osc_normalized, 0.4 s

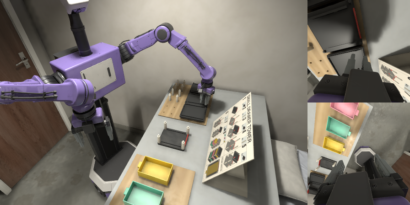R 474 -267 328, 0 0 -100, -58 -82 0, 94. L 556 434 94, 0 -1 -100, 100 -9 0, 24. Base. Camera 941 -434 821, -55 57 -62, 75 65 -7

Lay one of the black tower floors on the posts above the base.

[0.000, 0.000, 0.000, 0.000, 0.000, 0.000, -1.00, -0.040, 0.357, -0.021, 0.009, 0.001, 0.417, 0.49, 0.000, 0.000, 0.000]
